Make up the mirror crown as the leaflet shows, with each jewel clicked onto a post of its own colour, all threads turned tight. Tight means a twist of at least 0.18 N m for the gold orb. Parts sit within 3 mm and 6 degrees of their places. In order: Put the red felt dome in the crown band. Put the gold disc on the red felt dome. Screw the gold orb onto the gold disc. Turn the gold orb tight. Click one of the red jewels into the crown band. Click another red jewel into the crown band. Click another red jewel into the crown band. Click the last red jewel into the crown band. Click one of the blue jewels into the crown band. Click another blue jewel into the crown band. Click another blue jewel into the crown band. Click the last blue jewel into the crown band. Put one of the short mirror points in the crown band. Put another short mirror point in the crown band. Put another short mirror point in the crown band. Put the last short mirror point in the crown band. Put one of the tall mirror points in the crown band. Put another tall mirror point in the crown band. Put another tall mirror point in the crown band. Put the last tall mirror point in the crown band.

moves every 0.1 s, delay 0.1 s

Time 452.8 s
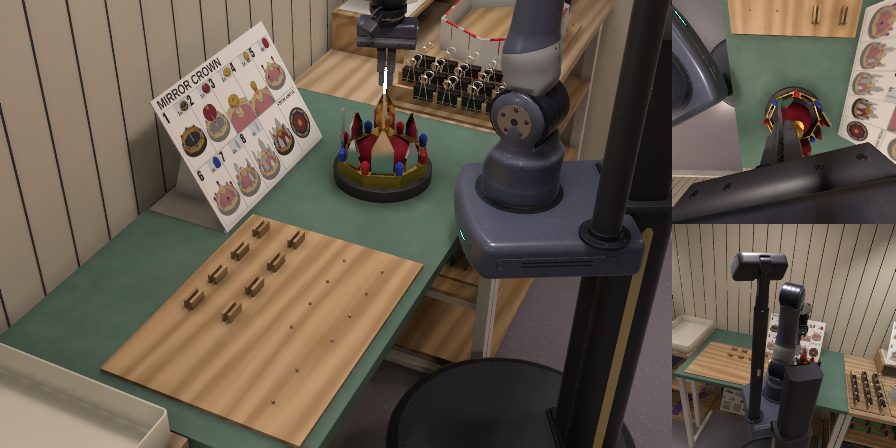C536 R525711663499600500401499513004e582609618

R535521536501496500500
R533526534501497499500
R527529529501497499500
R522531523
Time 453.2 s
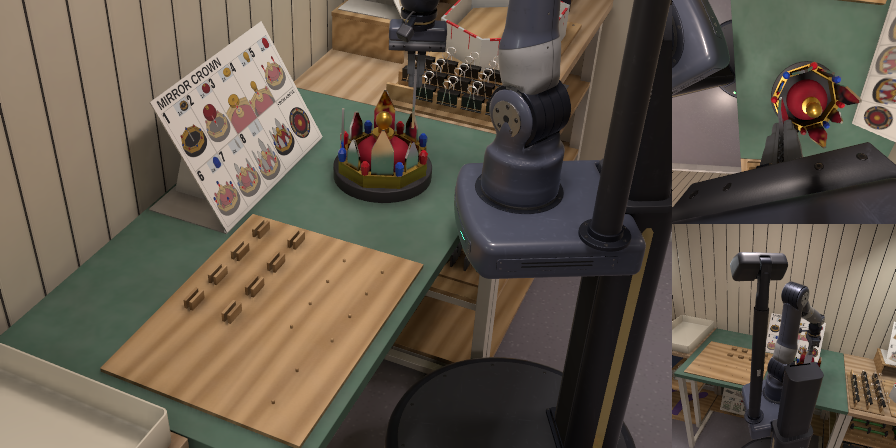C536 R540721678499600500400499508004e580610623

R513527514
R506521507
R501515503
R500512501
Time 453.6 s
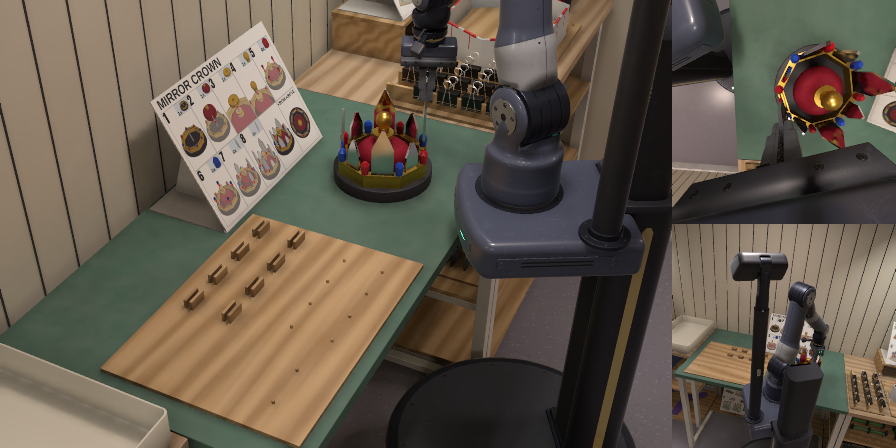C536 R545732683500600501400500507004e575611633

hold
R500501500
R500500500
hold
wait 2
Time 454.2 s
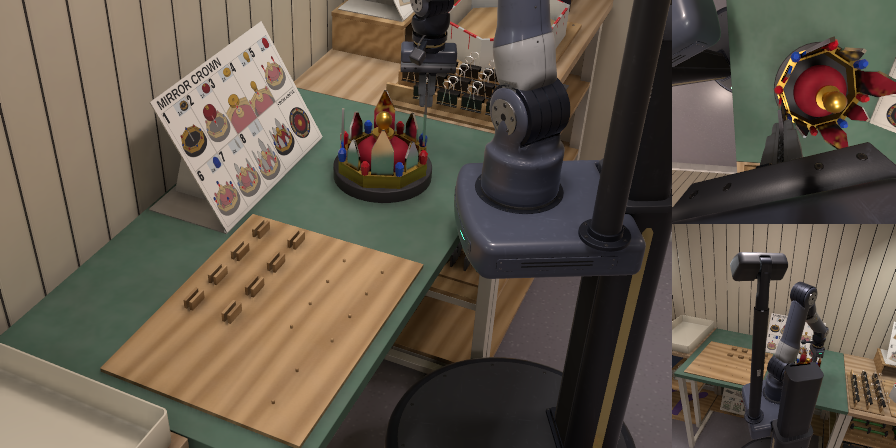C536 R545734683500600501400500507004e574612635

R499500500
hold
R499500499
hold
R500500500
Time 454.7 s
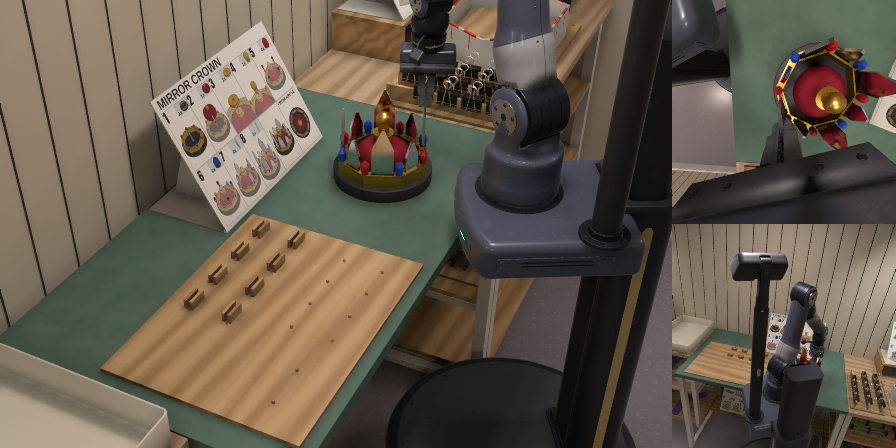C536 R545734683500600501400500507004e573612635

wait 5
R501503500
R501506501
R501508501
R501509500
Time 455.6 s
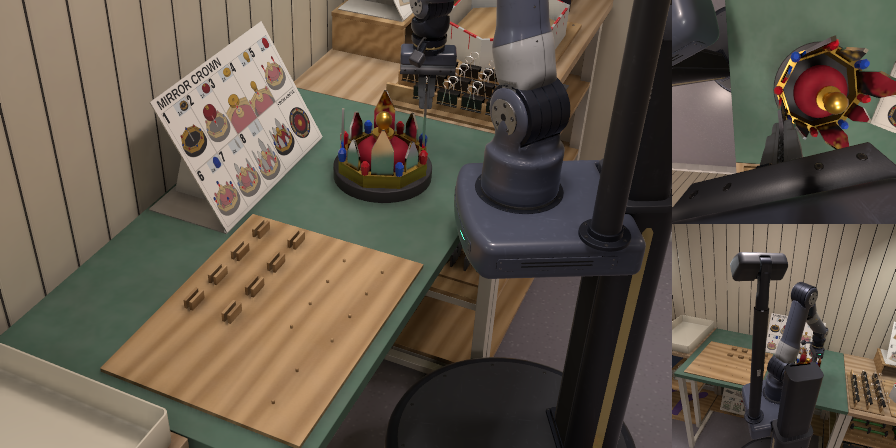C536 R545736683500600501400499507004e573612636

R501510500
R500510500
R500510500
R500511499
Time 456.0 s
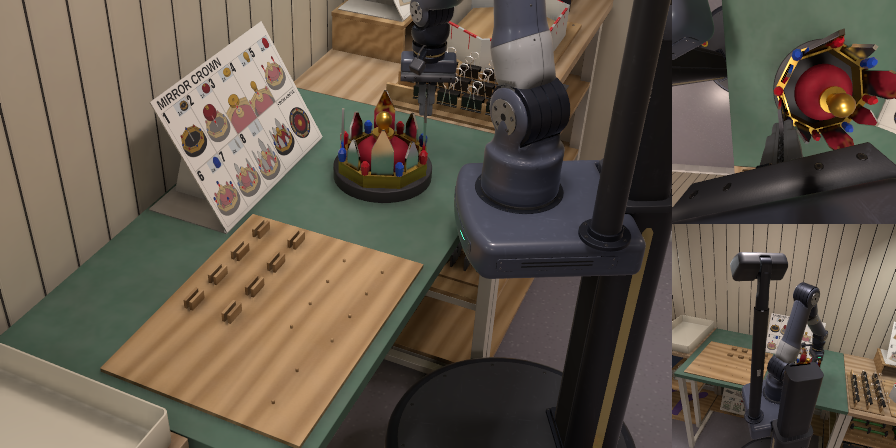C536 R545740683500600501400499507004e571613639

R500511499
R500511499
R500509500
R500508500
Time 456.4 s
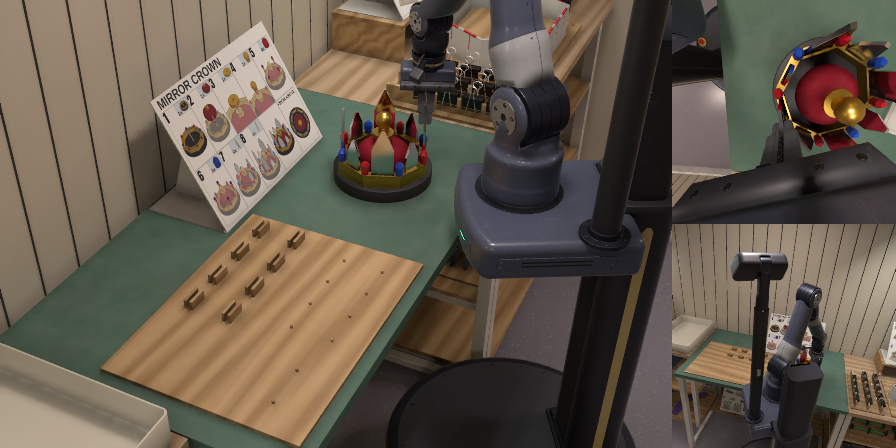C536 R545745683500600501400500507004e568615644

hold
hold
hold
R500501500500500500516
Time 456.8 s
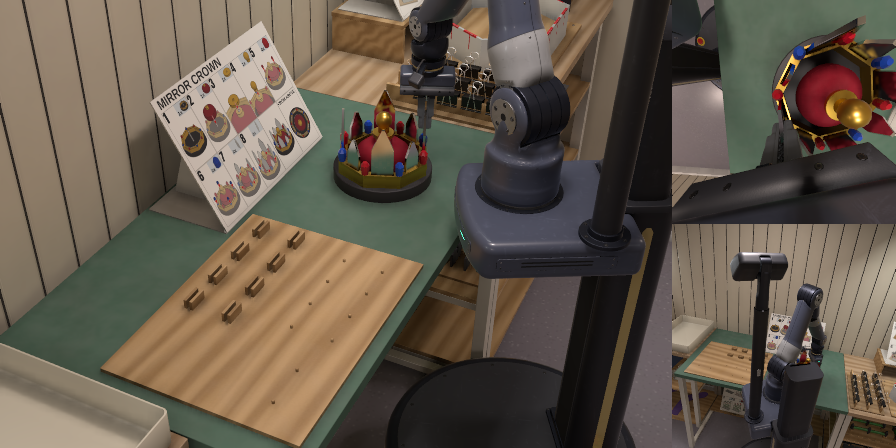C536 R545747683500600501400499507004e567615645

hold
hold
hold
hold
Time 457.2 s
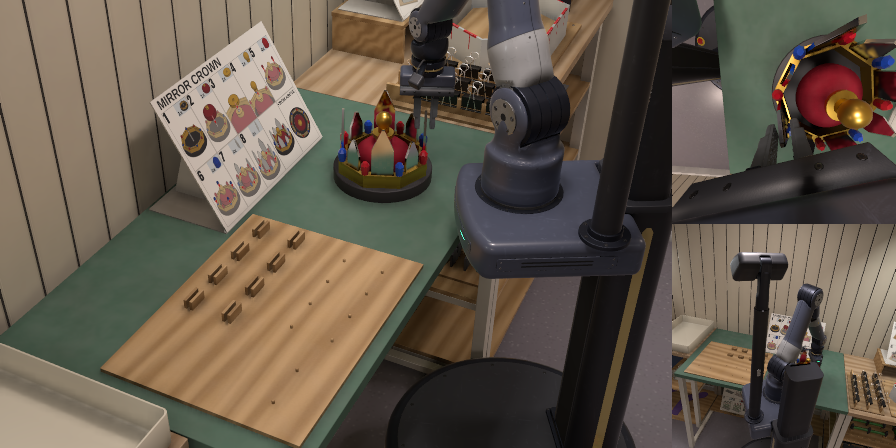C536 R545747683500600501400500507020e567616646

hold
R500494500
R500488500
R499478502
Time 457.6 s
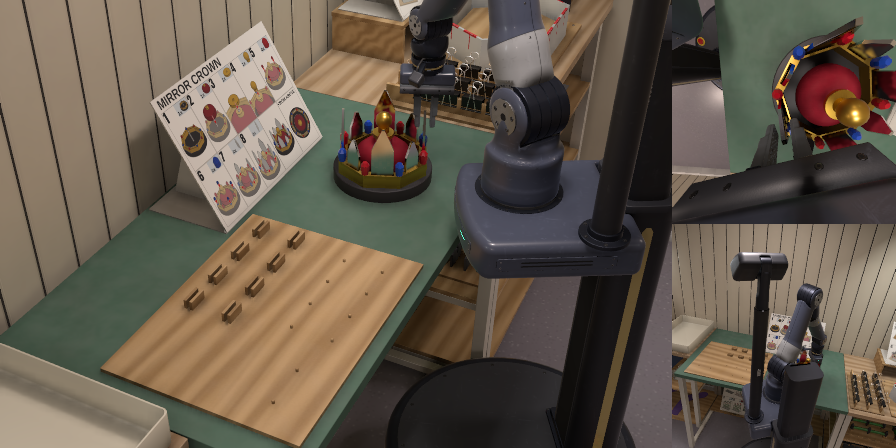C536 R545746683500600501400500507020e568615645

R496468505
R492460510
R488456515499500500540
R485456519499500500540
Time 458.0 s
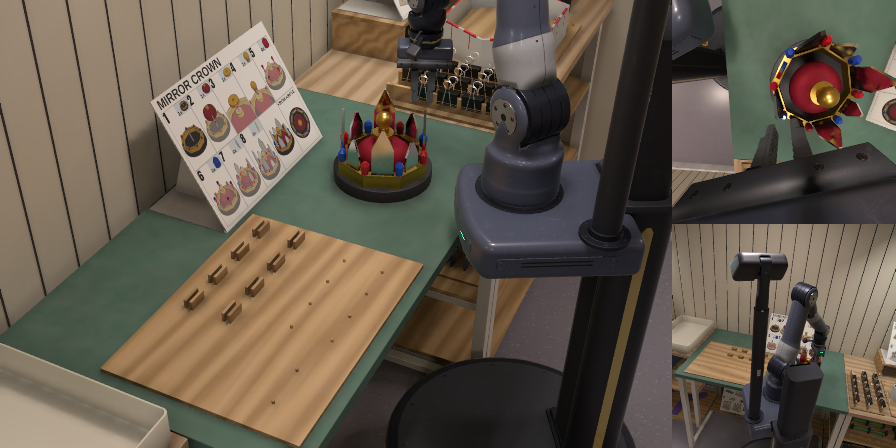C536 R543731686499600501400499507020e573612636

R483458521500500500540
R484464521500500500540
R487471518500500500540
R491480512500500500532
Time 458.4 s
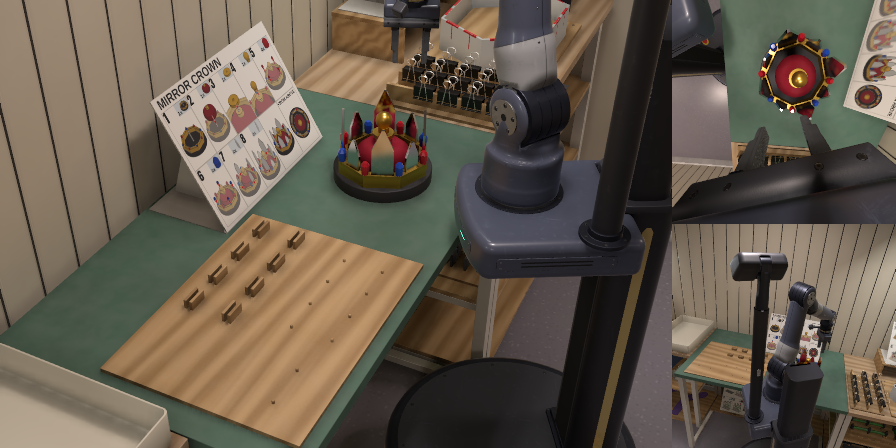C536 R536713695499600501400499507052e574611633

R494488507
R497494503
hold
hold
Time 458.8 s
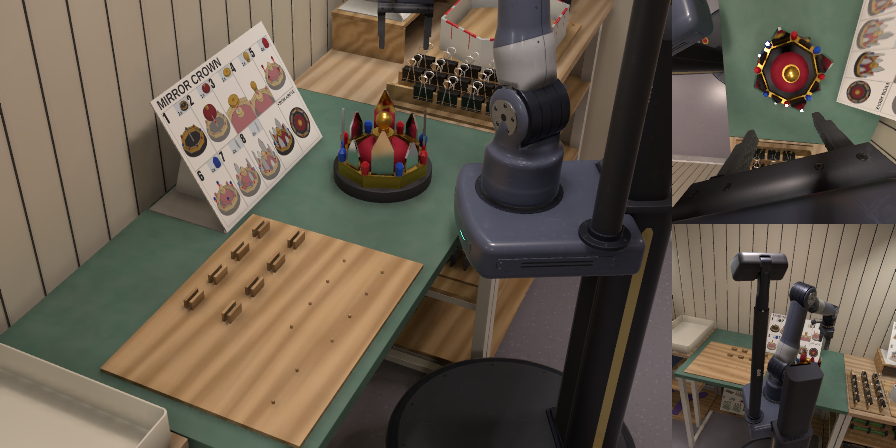C536 R534709698499600501400499507080e574611633

hold
hold
hold
hold
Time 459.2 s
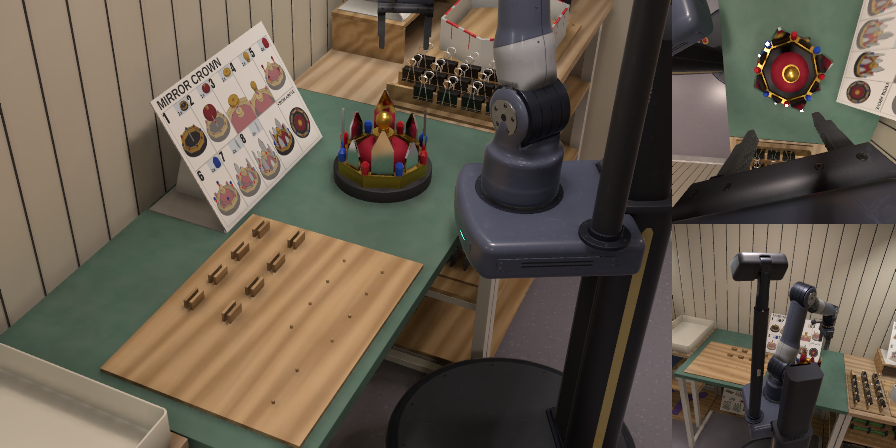C536 R534709698499600501400499507080e574611633

hold
hold
hold
hold
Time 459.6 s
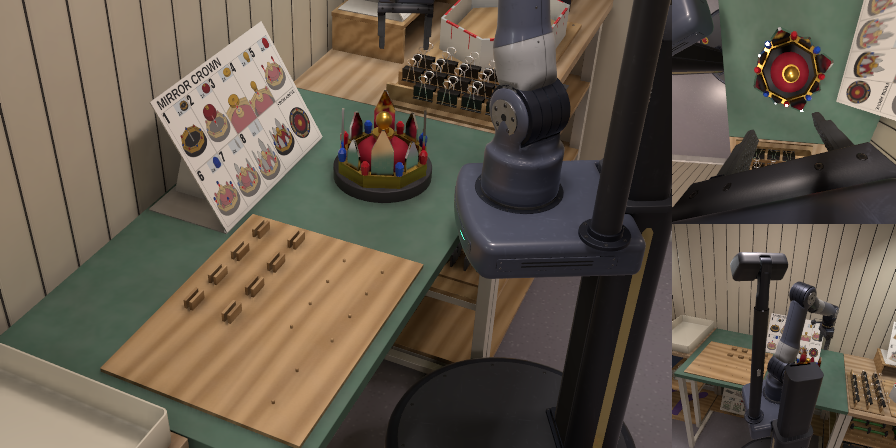C536 R534709698499600501400499507080e574611633

done
